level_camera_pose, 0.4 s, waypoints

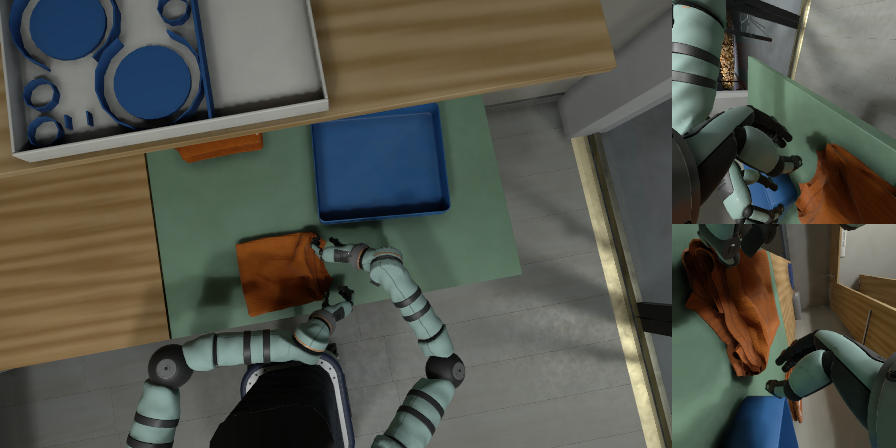R -25 1172 87, -30 80 52, -96 -24 -17, 23, tips 13 21 104, 18 57 105, 3 57 105. L -1 1172 -47, -21 81 54, -98 -14 -17, 23, tips 13 -22 104, 18 -57 105, 4 -57 106. Base. Camera 1244, 0 99 11, 100 0 0
R494793272470580552404476483023t500500500i500500500m500500500 L500793238479581554402486483023t500500500i500500500m500500500 B500500500

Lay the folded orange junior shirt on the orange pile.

R494793272470580553405475483023 Lt500501501
